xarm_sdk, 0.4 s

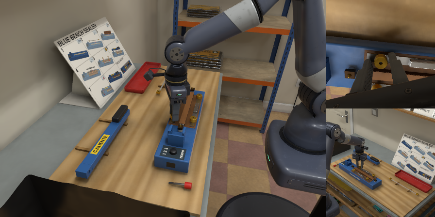R 506 86 946, -1 0 -100, 40 -92 0, 30. Base. Camera 381 759 1408, 20 -82 -54, -97 -25 2
arm.set_servo_cartesian([506.0, 86.5, 945.8, -179.9, 0.3, 23.6])
arm.set_gripper_position(233)
base.move(0.0, 0.0, 0.0)

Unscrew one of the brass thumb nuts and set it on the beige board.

arm.set_servo_cartesian([506.1, 86.1, 946.0, -179.9, 0.2, 23.6])
arm.set_gripper_position(90)
